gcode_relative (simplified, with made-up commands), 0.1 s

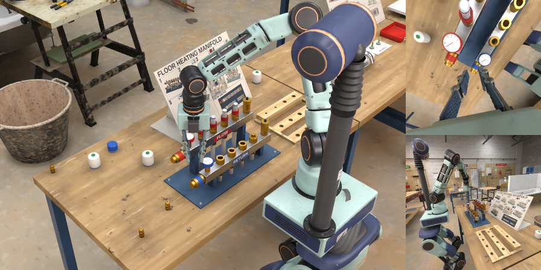R 364 195 173, 0 -1 -100, -70 -71 1, 29. Base. Camera -569 1048 1253, 57 -54 -62, -69 -72 0

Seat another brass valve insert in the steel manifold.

G91 G1 X1.3 Y22.6 Z-13.1
